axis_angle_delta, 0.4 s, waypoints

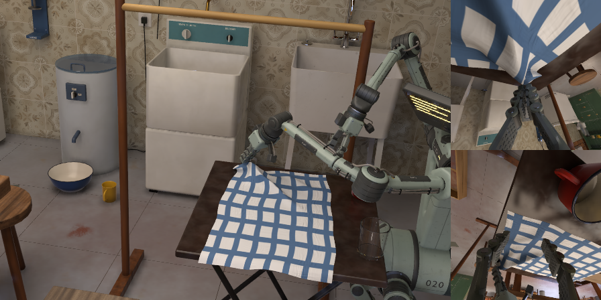R 482 112 870, 36 14 -92, -26 96 4, 70. L 763 106 832, 45 -43 -78, 70 71 0, 1. Camera 584 1843 1664, 13 -90 -42, -98 -17 6

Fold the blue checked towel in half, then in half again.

right position: -0.5 0.2 -0.5; rotation: -0.11 0.39 -0.91 10.5
left position: 0.6 -0.3 -1.8; rotation: 0.70 0.70 -0.15 2.2; gripper: 0.0
